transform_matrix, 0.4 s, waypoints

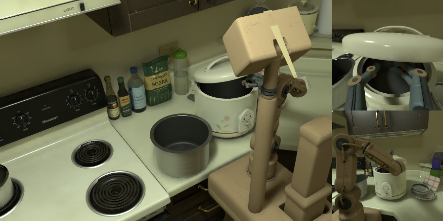R 329 -129 284, 93 34 -16, 35 -94 0, 27, tips 0 -21 122, 10 20 123, -10 20 123. Camera -679 805 1133, 71 -38 -59, -52 -85 -7
matrix: 0.147 0.347 0.926 0.329 0.054 -0.938 0.343 -0.129 0.988 -0.001 -0.157 0.284; gripper: 0.027; thumb: 0.000 -0.021 0.122; index: 0.010 0.020 0.123; middle: -0.010 0.020 0.123

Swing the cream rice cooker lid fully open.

matrix: 0.112 0.332 0.937 0.378 0.036 -0.943 0.330 -0.103 0.993 -0.003 -0.118 0.307; gripper: 0.028; thumb: 0.000 -0.022 0.123
